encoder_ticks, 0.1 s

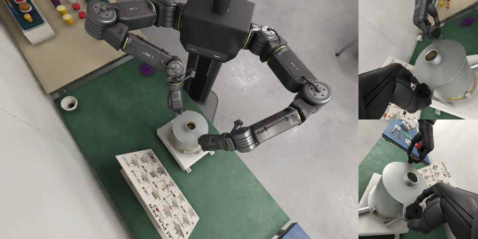R joints 118 36 -117 137 59 -60 88, 407 -49 1024, 0 -1 -100, 91 41 -1, 20, tips 11 16 105, 18 59 105, 6 38 52, -9 36 47, -18 35 42. L joints 102 45 -106 94 123 -53 -44, 524 112 1026, 0 0 -100, -14 99 0, 18, tips 18 -18 104, 12 -61 105, 6 -38 53, -8 -36 47, -18 -35 43. Torso joints 737. Base. Camera 775 11 1844, -36 -4 -93, -30 95 7
3393,2456,714,3602,2718,1366,3046,20,11,16,105,18,59,105,6,38,52,-9,36,47,-18,35,42,3210,2557,842,3122,3448,1448,1544,18,18,-18,104,12,-61,105,6,-38,53,-8,-36,47,-18,-35,43,737,0,0,2048

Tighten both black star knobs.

3393,2454,716,3602,2720,1366,3047,4,26,50,92,17,31,94,6,38,52,-9,36,47,-18,35,42,3208,2557,846,3117,3453,1441,1531,4,5,-47,93,17,-30,92,6,-37,53,-8,-35,47,-18,-35,43,737,0,0,2048
